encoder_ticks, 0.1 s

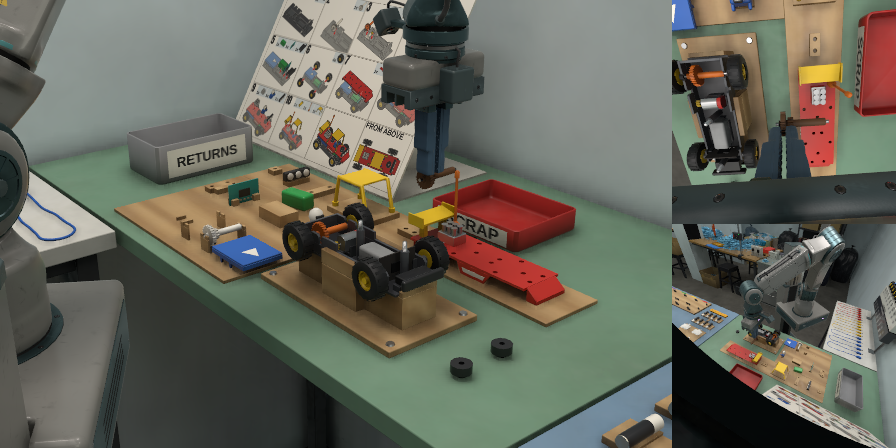R joints 35 34 -51 100 29 61 52, 216 -473 135, -1 1 -100, 53 -85 -2, 4. Torso joints 433. Base. Camera -752 -260 476, 92 -10 -39, -11 -99 -1
2441,2431,1467,3189,2377,2744,2644,4,433,0,0,2048

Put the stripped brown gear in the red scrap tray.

2510,2526,1505,3021,2413,2815,2666,5,433,0,0,2048
